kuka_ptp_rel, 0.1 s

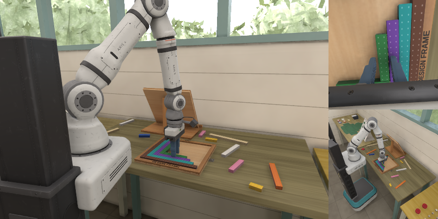R joints 44 36 135 0 9 59, 321 -250 34, 0 0 -100, -98 21 0, 27. Torso joints 565. Base. Camera -539 -412 440, 94 23 -24, 23 -97 -2

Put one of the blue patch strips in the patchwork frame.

PTP_REL {A1 -1.14, A2 -1.53, A3 0.38, A4 0.01, A5 1.18, A6 -1.37}
GRIP(34.5)
